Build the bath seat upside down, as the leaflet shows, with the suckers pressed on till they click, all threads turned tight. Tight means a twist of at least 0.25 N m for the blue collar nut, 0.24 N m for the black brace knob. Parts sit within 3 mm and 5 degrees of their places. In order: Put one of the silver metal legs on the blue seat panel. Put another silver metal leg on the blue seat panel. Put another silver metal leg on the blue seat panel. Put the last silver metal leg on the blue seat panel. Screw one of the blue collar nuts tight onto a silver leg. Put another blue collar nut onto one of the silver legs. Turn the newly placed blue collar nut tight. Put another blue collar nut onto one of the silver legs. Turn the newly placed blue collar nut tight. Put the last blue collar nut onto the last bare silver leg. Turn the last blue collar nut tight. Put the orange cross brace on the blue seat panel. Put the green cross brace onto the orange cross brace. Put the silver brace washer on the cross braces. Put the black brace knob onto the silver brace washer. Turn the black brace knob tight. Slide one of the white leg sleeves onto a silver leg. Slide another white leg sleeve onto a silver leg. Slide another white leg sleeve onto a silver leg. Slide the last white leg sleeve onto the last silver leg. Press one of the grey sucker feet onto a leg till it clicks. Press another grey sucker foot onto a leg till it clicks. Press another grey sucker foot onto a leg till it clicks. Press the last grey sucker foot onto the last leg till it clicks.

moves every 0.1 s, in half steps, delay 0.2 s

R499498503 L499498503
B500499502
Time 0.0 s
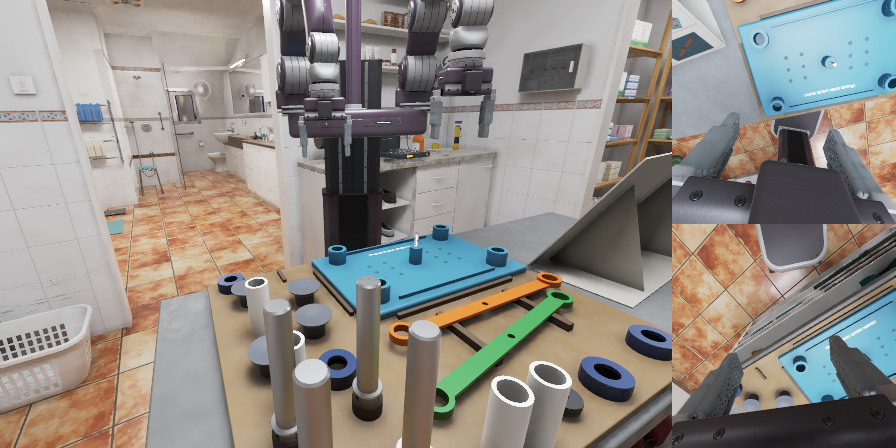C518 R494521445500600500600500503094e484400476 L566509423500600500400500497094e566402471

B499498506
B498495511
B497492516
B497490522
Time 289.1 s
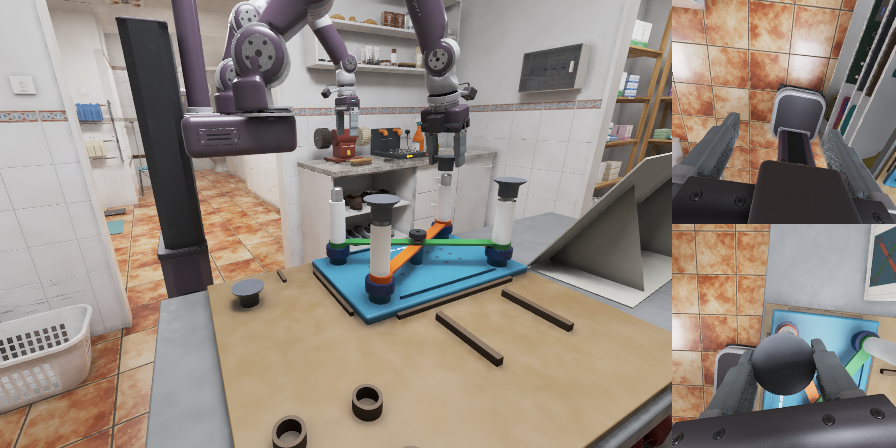C518 R569527440519597517567500426058e520411427 L511513546500600500542500409094e466407527

R496522499
R498520501
R498518501
R497516499
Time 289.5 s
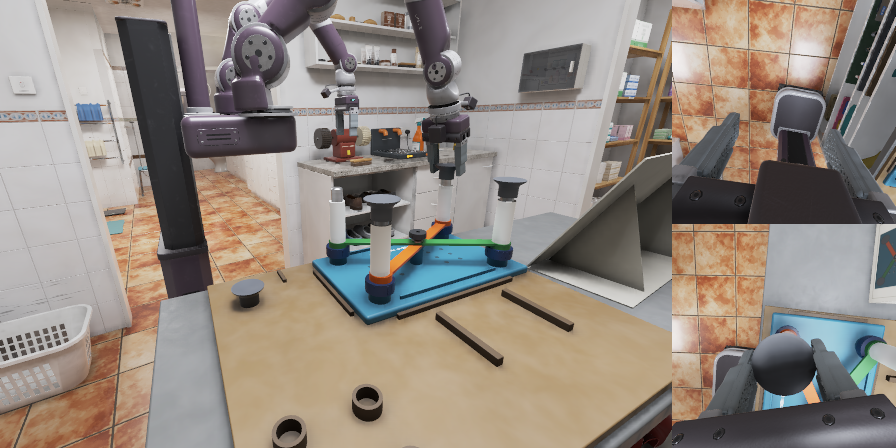C518 R569533441519597517567500426058e524415428 L510513546500600500542500409094e466407527

R497520499
R497522499
hold
hold
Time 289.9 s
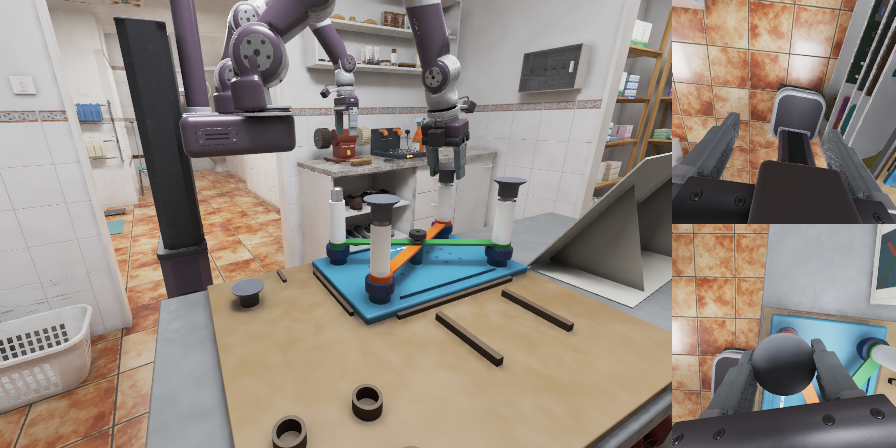C518 R569534441521596518567499426058e525417428 L510513546500600500542500409094e466407527

R498514501
R498508501
R498502501
R497496499
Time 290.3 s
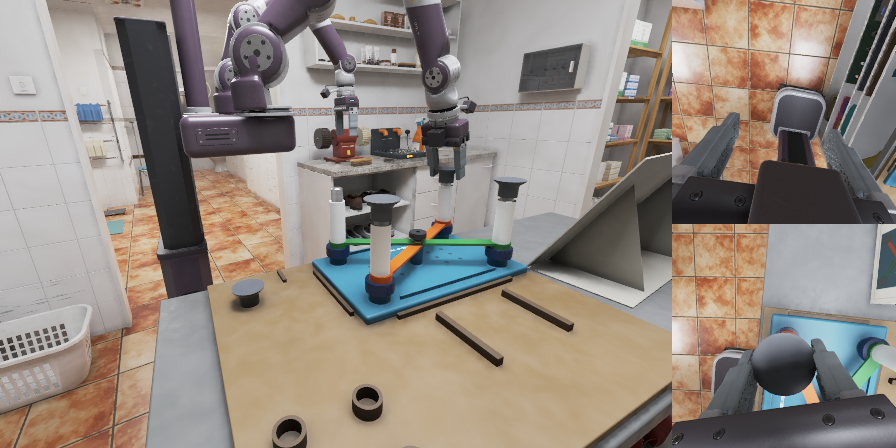C518 R569534441520596518567499426058e525417428 L510513546500600500542500409094e466407527

hold
R498494501
hold
hold
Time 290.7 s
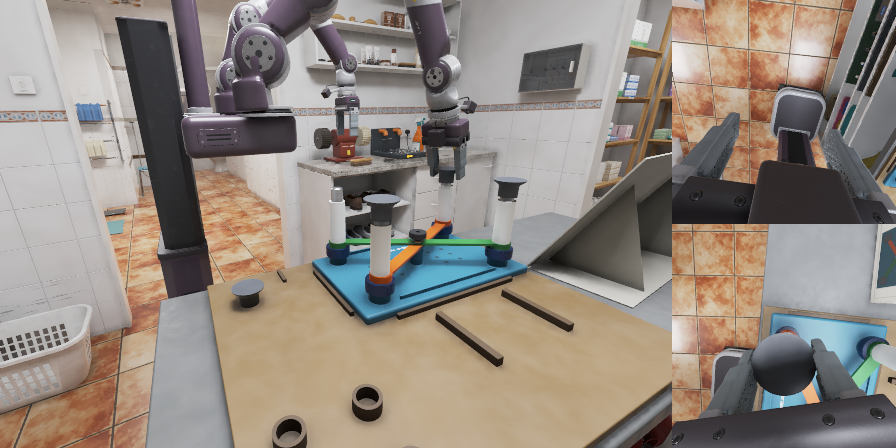C518 R569534441520597517567499426058e524416428 L511513546500600500542500409094e466407527

R498498501
hold
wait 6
R498498501500500500522
hold
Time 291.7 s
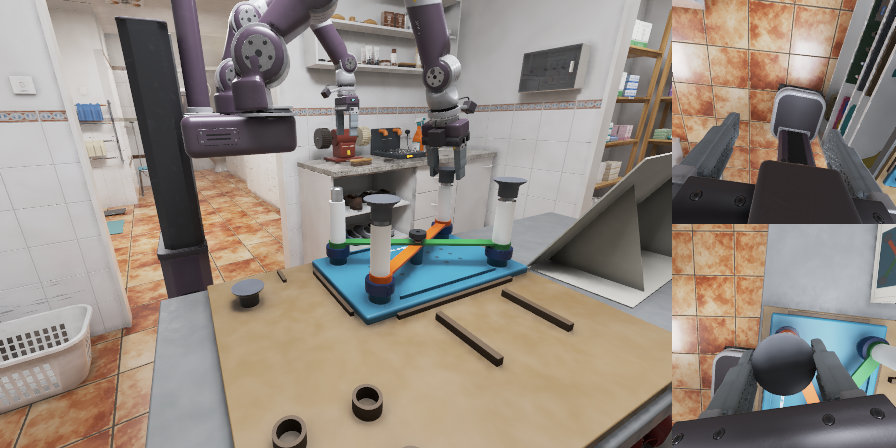C518 R569534441520597517567499426058e524416428 L510513546500600500542500409094e466407527

hold
R496486499
R496464499
R479460482501496502500
